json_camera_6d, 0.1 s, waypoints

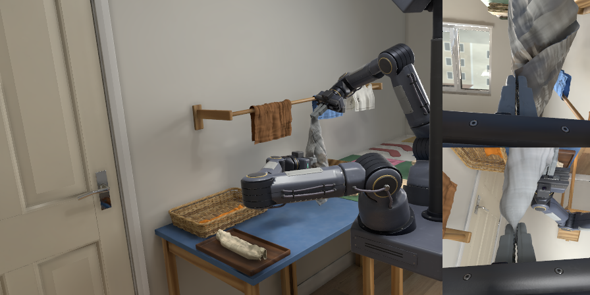R 379 -129 1549, -71 65 -27, 60 35 -72, 3. L 364 51 1519, 76 -10 64, -65 -10 75, 2. Base. Camera 631, -9 -98 -20
{"right": {"position": [0.379, -0.129, 1.549], "rotation": [0.374, 0.678, 0.633, 0.596, 0.347, -0.724], "gripper": 0.003}, "left": {"position": [0.364, 0.051, 1.519], "rotation": [0.010, 0.990, 0.140, -0.652, -0.100, 0.752], "gripper": 0.002}, "base": [0.000, 0.000, 0.000]}

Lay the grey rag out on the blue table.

{"right": {"position": [0.413, -0.117, 1.577], "rotation": [0.334, 0.758, 0.560, 0.603, 0.285, -0.745], "gripper": 0.004}, "left": {"position": [0.345, 0.027, 1.506], "rotation": [-0.160, 0.987, 0.023, -0.670, -0.126, 0.731], "gripper": 0.004}, "base": [0.000, -0.001, 0.000]}
